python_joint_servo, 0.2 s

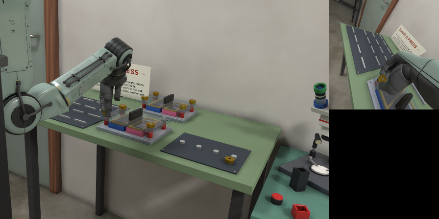R joints 23 -6 124 30 -93 -46, 465 -39 66, 1 2 -100, 86 52 2, 19, tips 16 36 148, 31 75 149, 8 74 149, -13 50 69. Torso joints 667. Camera -491 -542 431, 91 27 -31, 31 -95 8
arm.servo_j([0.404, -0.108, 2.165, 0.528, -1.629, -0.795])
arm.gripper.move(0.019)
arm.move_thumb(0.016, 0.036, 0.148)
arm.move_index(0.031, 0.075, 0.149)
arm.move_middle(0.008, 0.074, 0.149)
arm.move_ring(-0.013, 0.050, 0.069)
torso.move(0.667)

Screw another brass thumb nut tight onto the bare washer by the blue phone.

arm.servo_j([0.327, -0.187, 2.236, 0.348, -1.473, -0.511])
arm.gripper.move(0.004)
arm.move_thumb(0.023, 0.064, 0.138)
arm.move_index(0.029, 0.061, 0.144)
arm.move_middle(0.007, 0.060, 0.143)
arm.move_ring(-0.013, 0.050, 0.068)
